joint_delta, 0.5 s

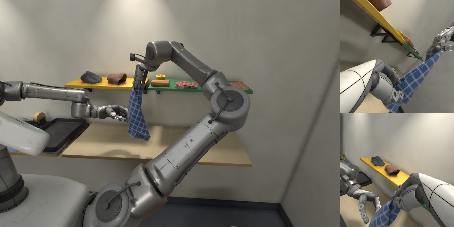R joints 123 80 -87 90 -61 60 -155, 588 -169 391, 10 33 -94, 92 32 21, 0, tips 19 54 132, 28 59 137, 6 47 131, -12 51 132. L joints 114 52 -103 97 -143 -20 -23, 582 -104 227, -44 -86 -26, -89 45 0, 14, tips 16 -35 134, 25 -66 135, 6 -66 135, -11 -66 131. Torso joints 525. Base. Camera -194 -364 622, 91 4 -42, 5 -100 2

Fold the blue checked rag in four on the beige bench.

R500500500500500500500500t503529483i492474488m500497498 L500499503505503507497499t500500499i500500500m500500500r500500500 B500500500
